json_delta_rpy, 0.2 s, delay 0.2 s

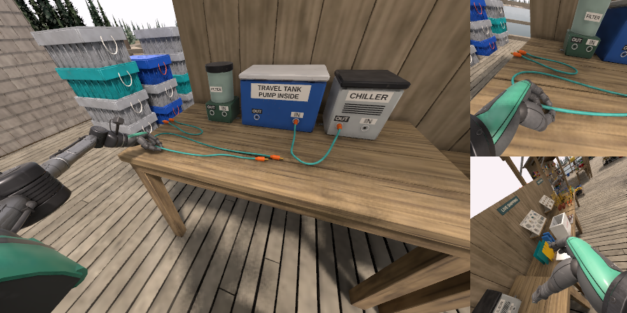R 330 -397 529, 92 -1 -39, -5 -100 -7, 96, tips 15 -12 123, 21 106 124, 4 106 125, -13 107 122, -28 104 102. L 590 586 22, 25 -63 -73, -93 -37 1, 0, tips 17 -38 121, 17 -60 122, 7 -44 71, -10 -40 62, -21 -40 56. Base. Head 20 30. Camera 157 32 425, 72 30 -62, 34 -94 -6

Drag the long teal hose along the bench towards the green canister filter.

{"left": {"position": {"x": -5.5, "y": -28.6, "z": 27.0}, "rotation": {"roll": -0.4, "pitch": -0.1, "yaw": -1.4}, "grip": 0.07, "thumb": {"thumb_x": -0.1, "thumb_y": 6.8, "thumb_z": 1.2}, "index": {"index_x": 0.0, "index_y": -6.2, "index_z": 1.3}, "middle": {"middle_x": 0.1, "middle_y": 0.0, "middle_z": -2.7}, "ring": {"ring_x": 0.1, "ring_y": -1.0, "ring_z": -1.3}, "little": {"little_x": 0.2, "little_y": -0.5, "little_z": -1.4}}}
